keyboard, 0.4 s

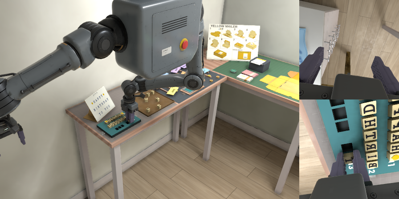R -112 945 1302, 0 100 0, -70 0 71, 18. L -586 792 895, 0 100 0, 71 0 71, 94. Base. Camera 977, 0 53 85, 100 0 0

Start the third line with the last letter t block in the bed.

R> z11
